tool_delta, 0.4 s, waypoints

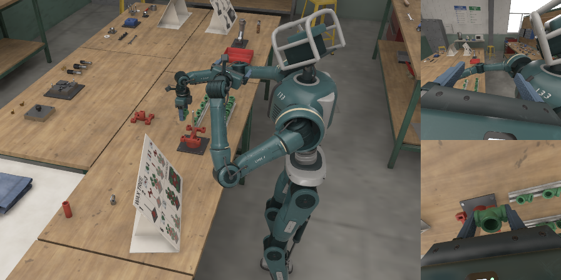R -125 1142 1745, 1 100 0, 25 0 97, 58. L 100 696 1398, 34 7 94, 91 22 -34, 110. Base. Camera 1283, 1 60 80, 100 -1 0

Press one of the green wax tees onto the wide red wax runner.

R489406514500501500490 L500500500500500500500 B500500500
